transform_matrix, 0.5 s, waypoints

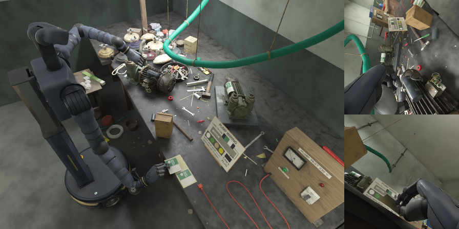R 362 -563 780, 96 -16 -21, 21 -3 98, 0, tips 15 41 124, 24 53 125, 6 52 125, -10 41 59, -21 40 53. L 569 109 1027, 48 12 -87, -24 97 0, 4, tips 18 -34 107, 18 -61 108, 7 -44 74, -10 -40 66, -22 -39 60. Base. Camera 33 -1117 1932, 37 57 -73, 83 -55 0
right matrix: 0.165 0.208 0.964 0.362 0.986 -0.033 -0.162 -0.563 -0.002 0.977 -0.211 0.780; gripper: 0.000; thumb: 0.015 0.041 0.124; index: 0.024 0.053 0.125; middle: 0.006 0.052 0.125; ring: -0.010 0.041 0.059; little: -0.021 0.040 0.053
left matrix: -0.841 -0.242 0.484 0.569 -0.209 0.970 0.122 0.109 -0.499 0.002 -0.866 1.027; gripper: 0.004; thumb: 0.018 -0.034 0.107; index: 0.018 -0.061 0.108; middle: 0.007 -0.044 0.074; ring: -0.010 -0.040 0.066; little: -0.022 -0.039 0.060
base: 0.000 0.000 0.000

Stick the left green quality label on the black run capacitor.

right matrix: 0.165 0.206 0.964 0.377 0.986 -0.033 -0.162 -0.544 -0.002 0.978 -0.209 0.885; thumb: 0.016 0.053 0.120; index: 0.023 0.050 0.124; middle: 0.005 0.046 0.122; ring: -0.010 0.042 0.056; little: -0.021 0.040 0.052
left matrix: -0.841 -0.242 0.484 0.569 -0.209 0.970 0.122 0.110 -0.499 0.001 -0.866 1.027; thumb: 0.018 -0.033 0.107
base: 0.000 0.000 -0.001
